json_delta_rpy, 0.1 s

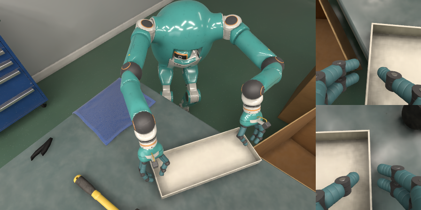R 817 -236 44, 44 11 -89, 25 -97 0, 26, tips 0 -22 145, 12 21 146, -12 20 146. L 714 165 44, 45 13 -88, 27 -96 0, 26, tips 0 22 145, 12 -21 146, -12 -21 146. Camera 1039 -243 773, -60 5 -80, 9 100 -1

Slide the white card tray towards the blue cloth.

{"right": {"position": {"x": 1.4, "y": 0.2, "z": -5.1}}, "left": {"position": {"x": 0.8, "y": -0.7, "z": -3.8}}}
